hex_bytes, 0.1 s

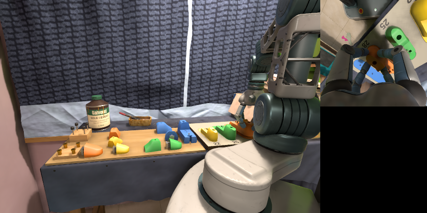R 401 242 615, 0 100 0, -16 0 99, 47, tips 0 -31 156, 26 0 156, 0 35 157, -25 0 155. Base. Camera 324, 0 25 97, 100 -1 0

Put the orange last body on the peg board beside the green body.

80080881A800800800CD8800800800800800800800800800800800800800800800
